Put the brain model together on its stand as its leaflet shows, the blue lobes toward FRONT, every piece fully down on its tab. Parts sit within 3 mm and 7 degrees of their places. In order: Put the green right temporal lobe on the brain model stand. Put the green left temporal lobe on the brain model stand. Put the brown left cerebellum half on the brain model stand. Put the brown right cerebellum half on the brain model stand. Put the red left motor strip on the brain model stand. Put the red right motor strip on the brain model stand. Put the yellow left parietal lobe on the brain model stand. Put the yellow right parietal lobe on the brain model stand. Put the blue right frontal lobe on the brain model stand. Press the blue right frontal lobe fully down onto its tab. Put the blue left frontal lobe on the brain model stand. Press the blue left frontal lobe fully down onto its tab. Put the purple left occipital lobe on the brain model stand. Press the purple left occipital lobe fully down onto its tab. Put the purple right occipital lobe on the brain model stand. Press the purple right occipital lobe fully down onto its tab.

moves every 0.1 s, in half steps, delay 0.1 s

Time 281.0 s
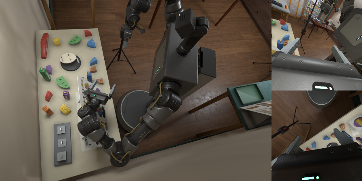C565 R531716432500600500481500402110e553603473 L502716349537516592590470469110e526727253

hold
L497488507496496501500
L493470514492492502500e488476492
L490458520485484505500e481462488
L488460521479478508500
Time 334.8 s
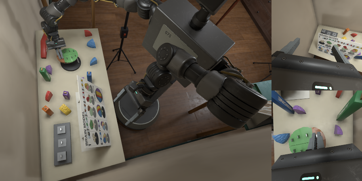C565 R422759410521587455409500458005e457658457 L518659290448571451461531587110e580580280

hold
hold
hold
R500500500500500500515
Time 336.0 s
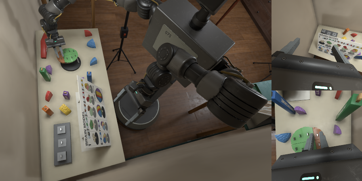C565 R422755410521587455409500458020e457656459 L519659290448571451461531587110e580580280

R500498500
hold
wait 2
R507470490500506497500 L504474504e522466518
R515438478498514496500 L510446510e547432538
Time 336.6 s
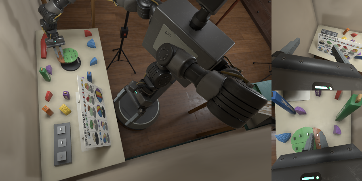C565 R422755410521587455409500458020e458655460 L519659290449571451461531587110e581578281

R521406468498524493500 L518418516e571406558
R529394466497532489500 L528408523e585402571
R530386462495538487500 L538408533e588412573
R531388455495540485500 L547422544e577432561
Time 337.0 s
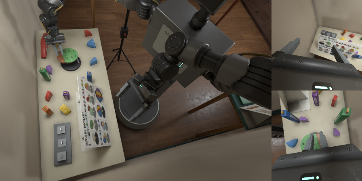C565 R426737404517585450403505475020e462646471 L522643293448570451461532587110e597560294

R536398444494540483500 L553450552e558454549
R543410433494538483500 L556476552e541468541
R552428420494538483500 L548494545e522484529
R559442413492538482500 L538500535e511492518
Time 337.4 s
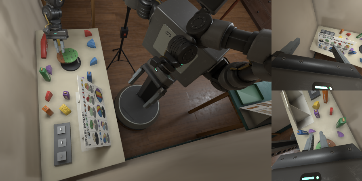C565 R432719394512582444401514499020e465642477 L531634303448570451461531587110e605553301

R566460406491536481500 L520502519
R567472401491536481500 L507500507
R569486400491536481500
R569494400489536479500
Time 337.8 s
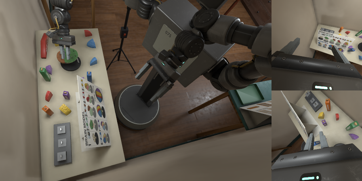C565 R447709374506577437407528526020e463643474 L537634308448570451461531587110e607552304

R569498403489534479500e473514450
R566498408488534481500e472516439
R553496426490528485500
R538498448494518489500
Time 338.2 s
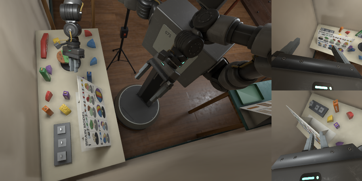C565 R458709357501573431419540542020e459645466 L536634307448571451461531587110e607552303

R520498472497510494500
hold
R503500500499500499500
hold
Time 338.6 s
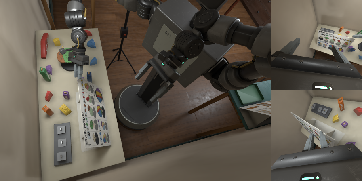C565 R463709350498571429425546548020e456647460 L536634307448571451461531587110e607552303

R500500500
hold
B500500503
R500500500 B500500513
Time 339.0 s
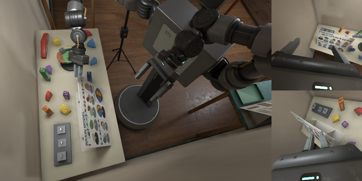C565 R463709350499571429425546547020e456647460 L536634307448571451461531587110e607552303

B500500528
L503500497 B500500542
R503500494 L506502494500498500500 B500500554
B500500564
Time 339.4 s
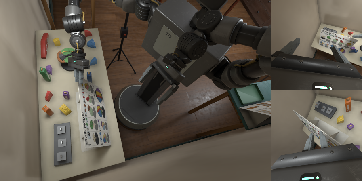C565 R466709340504570429422546541020e452647449 L542634303452571448455532583110e613552304

R503500495 B500500570
B500500573
B499500573
R501498502 L501498502 B499500569
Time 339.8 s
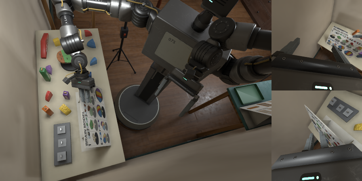C565 R482709309520571432414546522020e442647407 L565634291466571438436532570110e635552310

B500500562
B500500555
B499500543
B499500530
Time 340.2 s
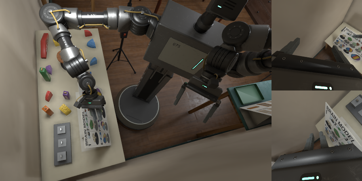C565 R499709289532571437412546506020e441647381 L584634286478571433424531558110e648552317

R497500503 L497500503 B500500515
R495500506 L495500504
hold
hold
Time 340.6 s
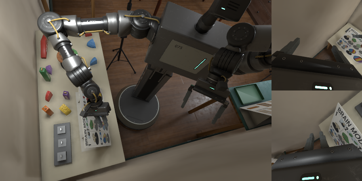C565 R503709285535571438411546503020e442647377 L588634286481571432422531554110e650552318

hold
hold
R497500503
R472500519502500501500
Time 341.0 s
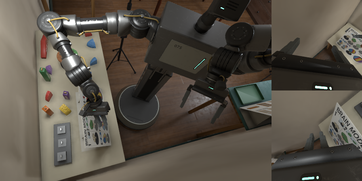C565 R503709285535571438411546503020e442647377 L588634286481571432422532554110e650552318

R443500538506502505500
R416500552507504508500
R404502562509504510503
R399502566509504510500
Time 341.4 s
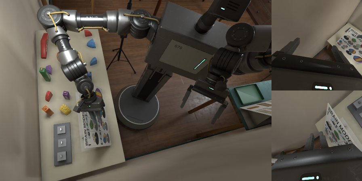C565 R491709293531574440410543506020e440644390 L587634285481571432422532555110e650552318

R401502565509504510505
R400502563512504511500
R398504564512504511500
R396504565512506511500
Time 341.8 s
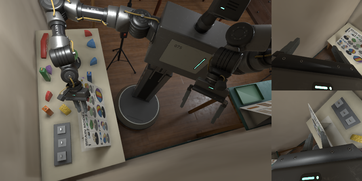C565 R473709304525579444408537510026e440641402 L588634286481571432422532554110e650552318

R399506566510506512505
R400514563510504512500
R402524563511504509503
R406538562511504509500
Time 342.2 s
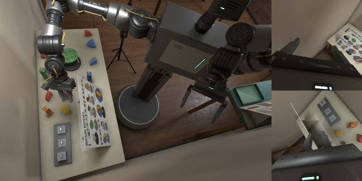C565 R453711317517584449405529515031e442639413 L588634286481571432422532554110e650552318

R409550559510504512500
R414564555510504512500
R421576551512506511505
R430586544512506511500
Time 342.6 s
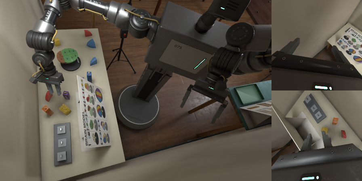C565 R435720329510589455404521520034e443638417 L588634286481571432422532554110e650552318

R439592539510506512500
R444596536510504512500
R446600535510504512500
R447602533510504512500
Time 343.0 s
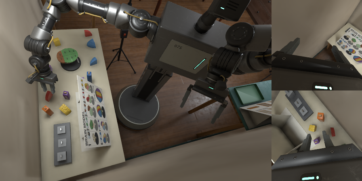C565 R421738338503592461404513524039e442641413 L588634286481571432422532554110e650552318

R450602534510506512503
R453598531510506512500e494538445
R458592527509504510500e498542444
R471568513504502507500
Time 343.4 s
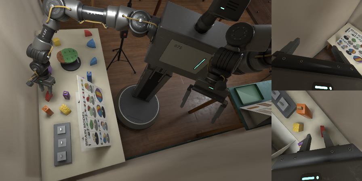C565 R410761345494595469404503528042e441651401 L587634286481571432422532554110e650552318

R490548509504502505500
R499524502
R502510499
R500502500
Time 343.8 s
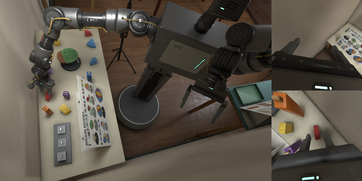C565 R407769347491595471404500529042e441654397 L587634285481571432422532554110e650552318

hold
R500500500
hold
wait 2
R504520499500504500500
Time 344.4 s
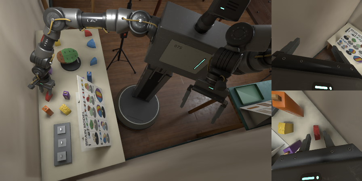C565 R407770347491595471404500529042e441655397 L587634286481571432422532554110e650552318

R508542498500508500500
R507552496
R501546498
R501534498
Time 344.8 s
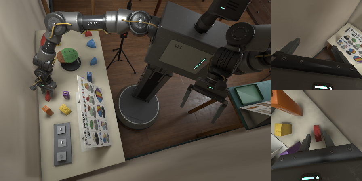C565 R408776346490595471405500532042e442659394 L588634286481571432422532554110e650552318

R502522501
R501510502
hold
hold
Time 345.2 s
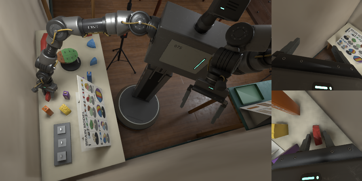C565 R408781346490595471405500532042e443664391 L588634286481571432422532554110e650552318

R501500498
R501500498500500500460
R499500498500500500460
R500498500500500500462
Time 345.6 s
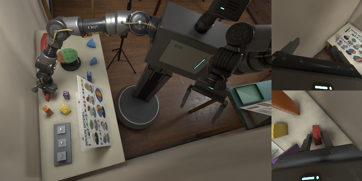C565 R408781346490595471405500532023e443664391 L588634286481571432422532554110e650552318

hold
hold
R500500500
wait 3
R502472501499506498500
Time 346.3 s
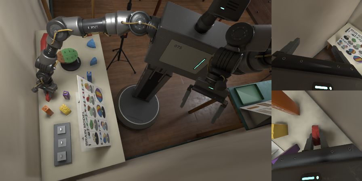C565 R408781346490595471405500532020e443664391 L588634286481571432422532554110e650552318

R504446505501512498500
R505434515503522495500
R507442523503532491500
R509450531505538490500
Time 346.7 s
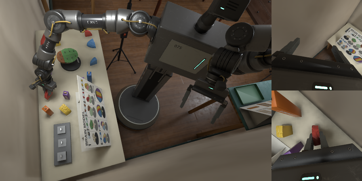C565 R409772348489596473409502542020e442657396 L587634286481571432422532554110e650552318

R510454533507540489500
R510458534508540491500
R510458534506540492500
R511458536504540493500
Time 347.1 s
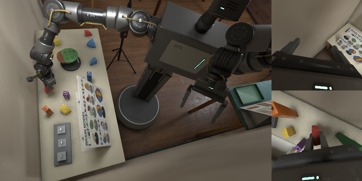C565 R411763354489597480425505566020e441650403 L587634286481571432422532554110e650552318

R512458538504540493500
R512462540507540494500
R513464542507540494500
R516468545505540496500
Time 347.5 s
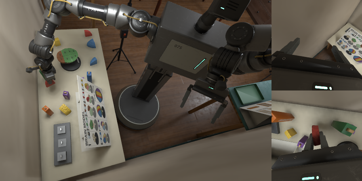C565 R413755362488598487446505584020e442644411 L588634286481571432422532554110e650552318

R514470548505540496500
R515474550505540496500
R515476550505540496500
R517480551506540498500
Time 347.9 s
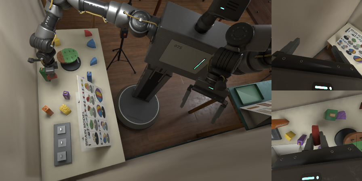C565 R416749372488599493471503596020e443640418 L588634286481571432422532554110e650552318

R518482553506540498500e510488533
R519486555506540500500e510488533
R517488556504542501500e512488532
R519490555504542501500e511488528
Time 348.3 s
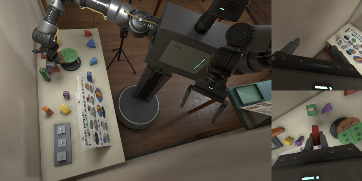C565 R419746384487599501503499600020e446636426 L588634286481571432422532554110e650552318

R519494555504540501500e509492524
R519494555507540502500
R517496556505540503500
R517498557505540503500
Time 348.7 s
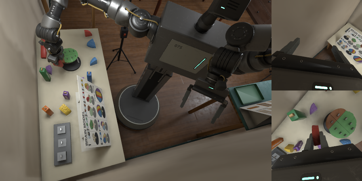C565 R423745395487599508531496595020e448634431 L587634286481571432422532554110e650552318

R519498555506540505500
R519498555506540505500
R519498555506540507500
R519500557506542507500
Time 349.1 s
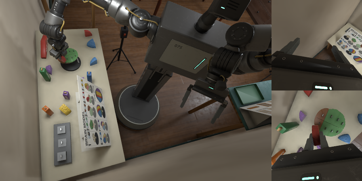C565 R426745406487598515556494583020e450632435 L588634286481571432422532554110e650552318

R519500555504540507500e514496525
R519502555504540507500
R519502555505540509500
R517502556505540509500
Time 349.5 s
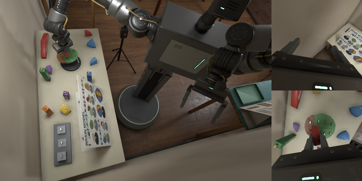C565 R429745415487597521575495566020e452631438 L588634286481571432422532554110e650552318

R516504554505538509500
R514510548505532509500
R512514538504524507500
R507518525501514504500
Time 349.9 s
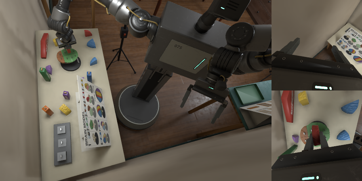C565 R432746426487595527589499546020e454630441 L588634286481571432422532554110e650552318

R503518511
R501514502500502500500
R500506500
hold
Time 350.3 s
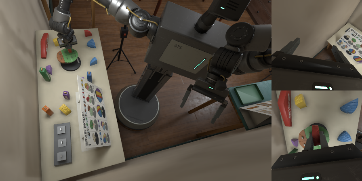C565 R433750428487595528591500542020e453631439 L587634286481571432422532554110e650552318

hold
R502500499
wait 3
R500502500
R501504498
hold
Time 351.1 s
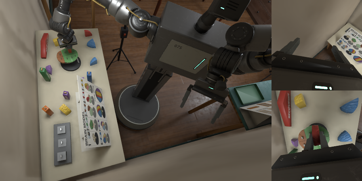C565 R433750428487595528591499542020e453631439 L588634286481571432422532554110e650552318

R502502499
R500504500
R500508500
R500510500
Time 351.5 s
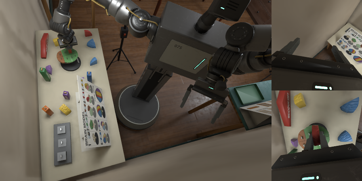C565 R433751428487595528591500542020e452632439 L588634286481571432422532554110e650552318

R500510500
R500510500
R500510500
hold
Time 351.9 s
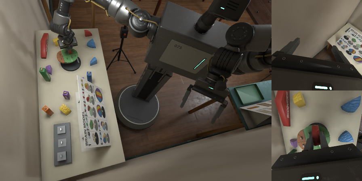C565 R433753428487595528591499542020e451633437 L588634286481571432422532554110e650552318

R502502499
hold
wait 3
R500498500500500500510
hold
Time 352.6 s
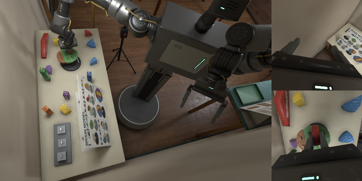C565 R433754428487595528591500542020e451633436 L588634286481571432422532554110e650552318

R502488499
R502478499e513492521
R500464500
R500456500
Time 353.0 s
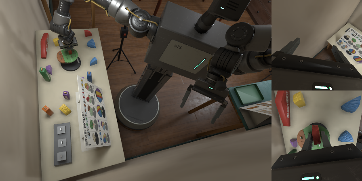C565 R433752428487595528591500542030e452632438 L587634286481571432422532554110e650552318

R502458499
R502468501
R500482500
hold
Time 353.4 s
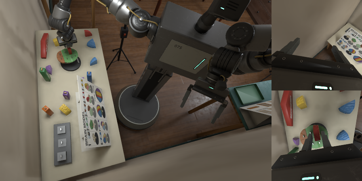C565 R433744428487595528591500542030e455628443 L588634286481571432422532554110e650552318

hold
R500500500
hold
hold
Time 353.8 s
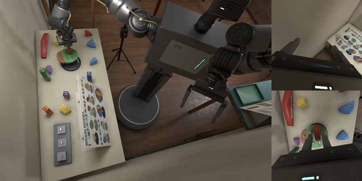C565 R433743428487595528591500542030e455628443 L588634286481571432422532554110e650552318

hold
R506498521499492498500
R513500542498482494500
R518500559497474490500e534480544
R519500563497468489500
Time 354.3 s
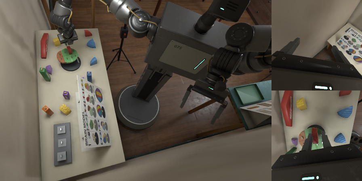C565 R435743434488596526586497551030e459626448 L587634285481571432422532554110e650552318

R520500565498464488500
R519500563498462488503
R518500559497462489500
R518500561497462489504e535482533
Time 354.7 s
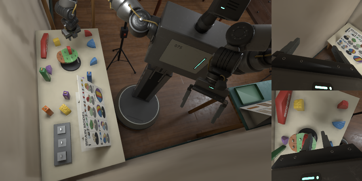C565 R438744445490597523572492569030e464623453 L588634286481571432422532554110e650552318

R518500561495462489500e534484531
R519502563495462489500e531488528
R519504563495462491500e528492525
R518508561495462491503e526498524
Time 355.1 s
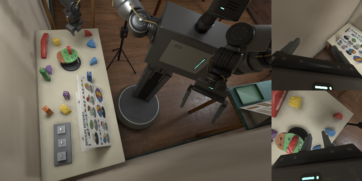C565 R442744459492598516548489587034e471619460 L588634286481571432422532554110e650552318

R518512559495462491500
R518514559495460491500
R518518559496460493500
R517522557496462493503
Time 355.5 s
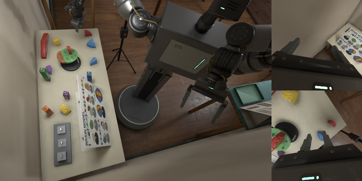C565 R446747471495599511522490597037e475620463 L588634286481571432422532554110e650552318

R517528556496462493500e520534523
R514534552496462493500e536550537
R515540550494462495500e554564548
R516544545494462495500e555572544
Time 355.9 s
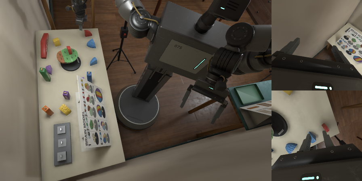C565 R448753480497600508499492600040e479626468 L588634286481571432422531555110e650552318

R515546543494462495500e549578538
R514548540494460495500e541580525
R513548536494462495500e534578515
R511548530494466495500e525576505
